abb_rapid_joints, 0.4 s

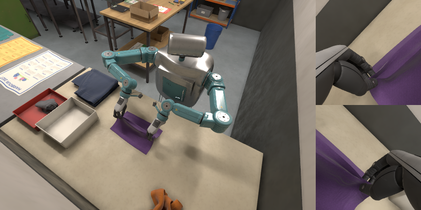R joints 107 45 -90 120 49 -81 79, 574 -158 872, 9 0 -100, 100 -1 9, 4, tips 17 41 123, 21 60 125, 4 59 125. L joints 108 31 -91 114 49 -84 85, 577 83 870, 9 0 -100, -100 1 -9, 3, tips 18 -40 122, 22 -58 124, 5 -60 125. Torso joints 157. Base. Camera 923 282 1684, -55 -29 -79, -54 84 7
T_ROB_R: MoveAbsJ [106.5,44.9,-89.8,119.8,49.3,-80.6,78.8], vmax, fine, tool0;
T_ROB_R: g_MoveTo 4.0;
T_ROB_R: Set_thumb [16.7,40.6,122.9];
T_ROB_R: Set_index [21.1,59.9,125.3];
T_ROB_R: Set_middle [3.9,59.1,124.7];
T_ROB_L: MoveAbsJ [107.7,31.1,-91.3,113.8,49.3,-83.9,84.9], vmax, fine, tool0;
T_ROB_L: g_MoveTo 3.5;
T_ROB_L: Set_thumb [17.6,-40.2,122.5];
T_ROB_L: Set_index [22.0,-57.8,124.4];
T_ROB_L: Set_middle [4.7,-59.6,124.6];
Set_torso [156.6];
Set_base [0.0,0.0,0.0];

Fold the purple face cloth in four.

T_ROB_R: MoveAbsJ [110.5,44.4,-89.4,119.1,49.3,-80.9,78.2], vmax, fine, tool0;
T_ROB_R: g_MoveTo 0.0;
T_ROB_R: Set_thumb [17.7,59.2,115.0];
T_ROB_R: Set_index [20.2,45.3,119.8];
T_ROB_R: Set_middle [4.4,52.9,122.5];
T_ROB_L: MoveAbsJ [111.4,31.0,-90.8,113.1,49.0,-83.8,84.1], vmax, fine, tool0;
T_ROB_L: g_MoveTo 0.0;
T_ROB_L: Set_thumb [17.9,-57.0,115.4];
T_ROB_L: Set_index [20.6,-45.2,119.4];
T_ROB_L: Set_middle [4.8,-52.7,121.5];
Set_base [0.0,0.1,0.0];
